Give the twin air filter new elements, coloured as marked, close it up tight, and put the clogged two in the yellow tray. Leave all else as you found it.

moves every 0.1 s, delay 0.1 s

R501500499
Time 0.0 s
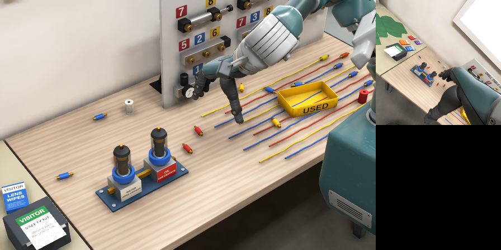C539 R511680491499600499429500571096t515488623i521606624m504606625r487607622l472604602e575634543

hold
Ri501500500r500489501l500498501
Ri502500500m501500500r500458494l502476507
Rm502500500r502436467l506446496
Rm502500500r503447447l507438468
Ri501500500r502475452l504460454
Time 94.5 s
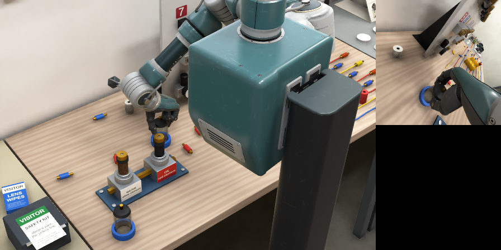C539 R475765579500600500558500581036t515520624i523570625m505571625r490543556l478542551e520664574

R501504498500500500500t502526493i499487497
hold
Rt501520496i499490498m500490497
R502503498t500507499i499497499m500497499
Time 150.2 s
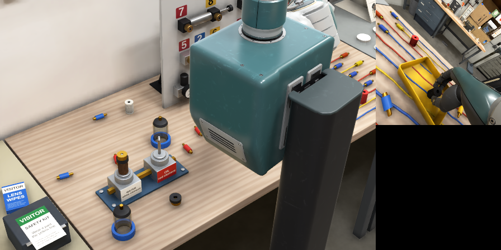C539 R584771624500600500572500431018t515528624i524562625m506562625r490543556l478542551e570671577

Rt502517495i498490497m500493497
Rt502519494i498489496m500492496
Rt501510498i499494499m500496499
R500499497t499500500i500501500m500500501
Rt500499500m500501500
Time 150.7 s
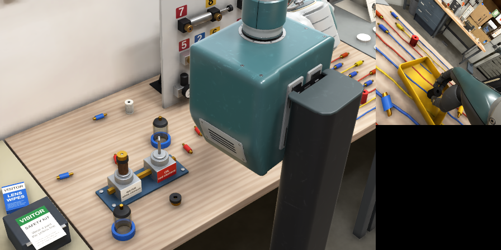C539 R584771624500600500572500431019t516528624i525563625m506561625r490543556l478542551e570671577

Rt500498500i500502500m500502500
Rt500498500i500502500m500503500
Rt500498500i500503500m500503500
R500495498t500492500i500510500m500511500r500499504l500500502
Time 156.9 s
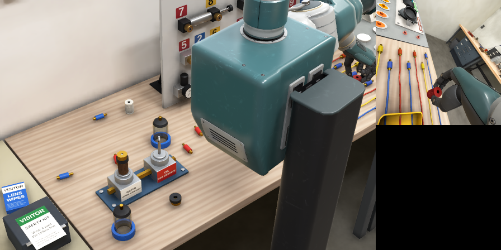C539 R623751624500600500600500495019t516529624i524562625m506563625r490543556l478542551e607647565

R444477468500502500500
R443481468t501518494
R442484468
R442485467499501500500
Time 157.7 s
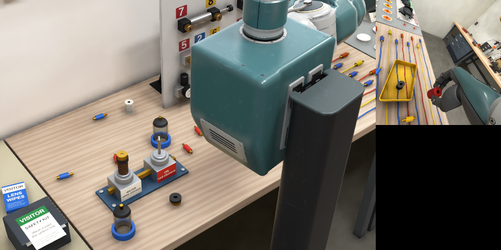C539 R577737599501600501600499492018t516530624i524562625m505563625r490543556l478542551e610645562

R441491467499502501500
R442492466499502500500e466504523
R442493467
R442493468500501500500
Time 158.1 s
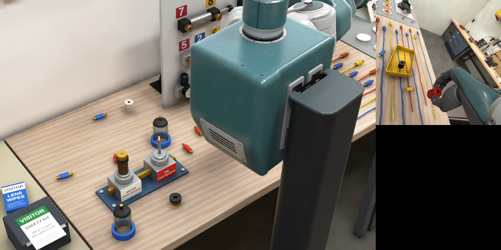C539 R553733586500600500599500489018t516530624i524562625m505563625r490543556l478542551e598647571

R442494467500502500500
R442494467
R442495467
R442496467499501501500e444507511
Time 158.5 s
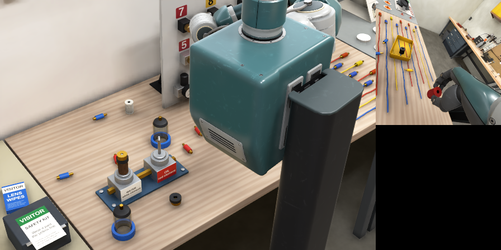C539 R529731573501600501599499487018t516530624i524562625m505563625r490543556l478542551e578651580

R442497467499502501500t500512497i498493498m501494498e440505507
R442497468t500513497e435499503
R443498468500501500500t500512497e436496499
R445499469t500514496e439498494
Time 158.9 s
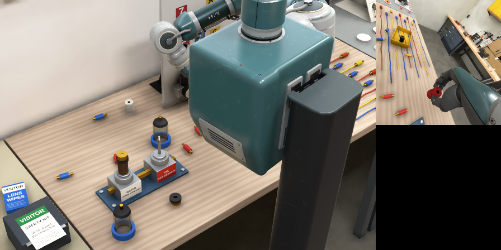C539 R505730560500600500599499485019t515529624i524562625m507563625r490543556l478542551e553653583

R450500471500501500500t500513496i499494498
R456502475500501501500t500514496
R463503478500501501500t501514496
R469505482t501513496
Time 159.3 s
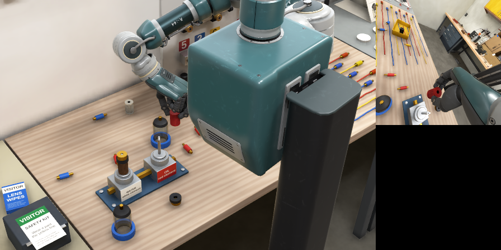C539 R484730549501600500599499484019t515529624i524562625m507563625r490543556l478542551e529654579

R477509487
R486512491
R494511495
R499508498
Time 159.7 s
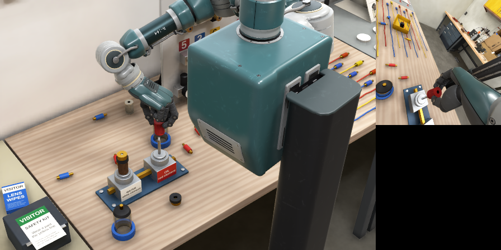C539 R476734545501600500599499483019t515529624i524562625m507563625r490543556l478542551e519658575

R500504499
hold
hold
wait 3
R501500499
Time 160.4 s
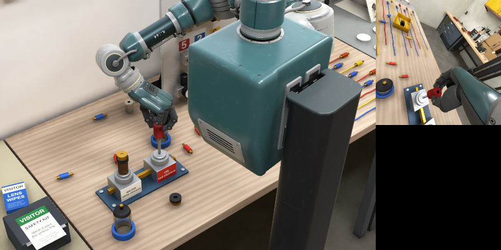C539 R476736545500600500599500484019t515529624i524562625m507563625r490543556l478542551e519659574

hold
R501500499
hold
R500500499
hold
R499502498
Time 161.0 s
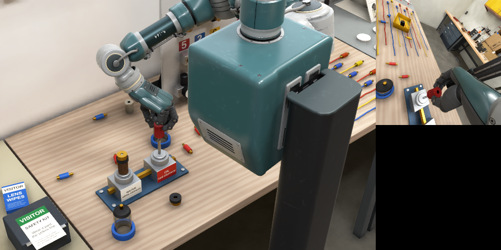C539 R476736545500600500599500483019t515529624i524562625m507563625r490543556l478542551e519659574

R499504498
R499505498
R500503499
Rt502513496m499493497
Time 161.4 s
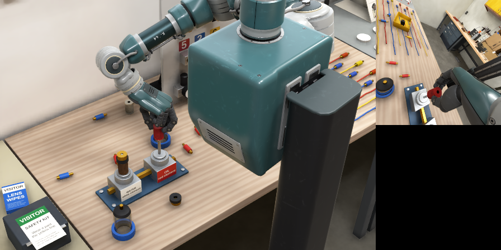C539 R476738545500600500599500484019t515529624i524562625m507563625r490543556l478542551e518660574

R501500499
hold
R500500498
hold
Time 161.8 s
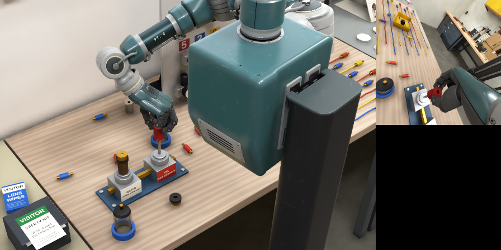C539 R476738545500600500599500484019t516529624i524562625m506563625r490543556l478542551e519660574

hold
R500507499
R500514499
R500522498
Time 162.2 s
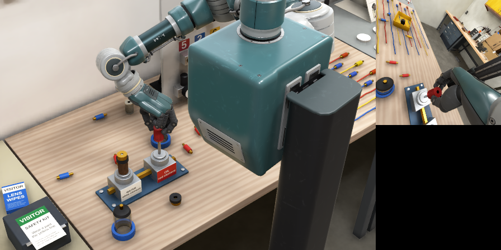C539 R476740545500600500599500484019t516529624i524562625m506563625r490543556l478542551e518661574

R500525499
R500524498
R500519499
R500513499
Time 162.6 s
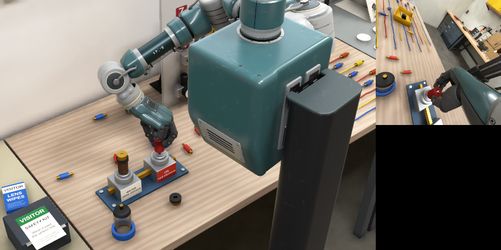C539 R476749545500600500599500484019t516529624i524563625m506563624r490543556l478542551e517666571

R500508499t500512497m500494498
hold
R500502499t500513497
Rt500516496i499493498m500493497
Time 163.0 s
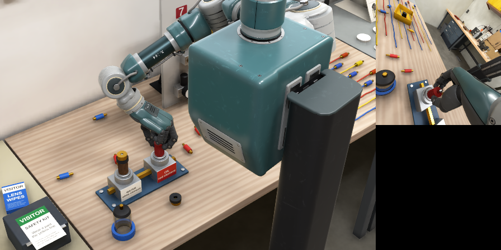C539 R476752545500600500599500483018t516529624i524562625m506563624r490543556l478542551e517668570

Rt501518495i499492498m500492497
Rt500514496i499493498m500493497
Rt500504499i500498499m500498499
Rt500499500i500501500m500501500
Rt500498500m500501500
Rt500498500i500502500m500502500
Rt500497500i500503500m500502500
R500500499t500494500i500508500m500507501r500499501l500499501
R500494498t500489500i500512500m500514501r500499502l501497503
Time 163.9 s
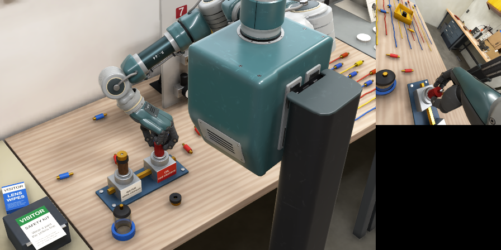C539 R476752545500600500599500483025t515526624i524566625m506566624r490543556l478542551e517668570

R500485498t500485500i500516500m500517501r500498506l501497504
R501471497t500487500i500514500m501514500r500499505l501498505
R503464493500499500500r500499503
R510474475500496500500r500498503
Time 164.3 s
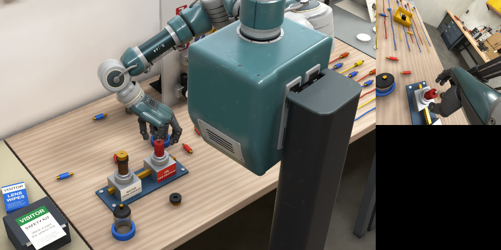C539 R476744544500600500599500484057t515511624i524583625m506583625r490541561l479539555e517665572

R517492457500493500500m500501500r500498503l500500502
R520512449500491499500r500499503
R518525453500490499500l500500502
R515533463500490500500r500501501
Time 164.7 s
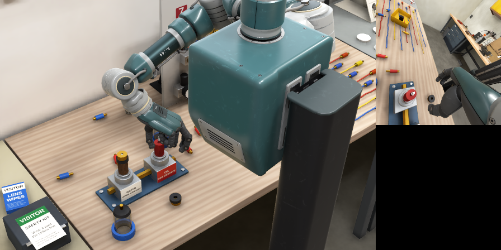C539 R482743528500600500600500494061t515509624i524585625m506585625r490539564l478539558e516664572

R511535472500492500500r500501501l501500502
R508533482500494500500r500501501e491518486
R505531488500495500500e493515488
R502526494r500500501
